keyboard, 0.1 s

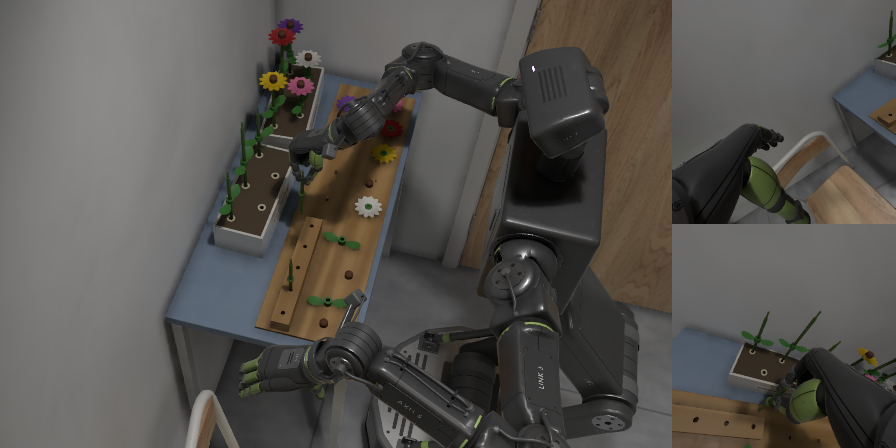R -4 1290 1102, -10 98 -16, -87 -1 49, 0, tips 15 36 124, 16 54 126, 6 44 65, -10 41 58, -22 41 53. L -21 1182 568, 0 100 0, 97 0 -25, 96, tips 15 12 123, 21 -106 124, 4 -106 125, -13 -107 122, -28 -104 102. Base. Camera 2254, 4 80 60, 100 -5 0

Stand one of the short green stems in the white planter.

R> a17 r9 w3 middle 0 1 -1
